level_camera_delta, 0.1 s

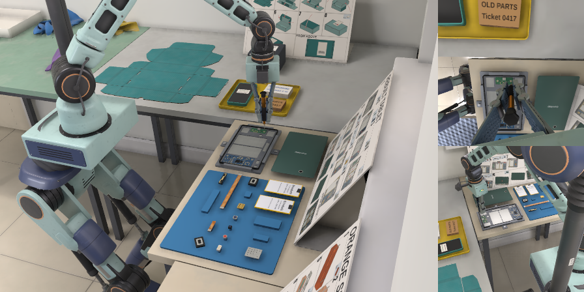R 76 795 1298, -1 100 -6, 100 0 -9, 11. Base. Camera 1642, -4 57 82, 100 8 0

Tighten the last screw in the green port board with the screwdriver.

R497500501500446500495
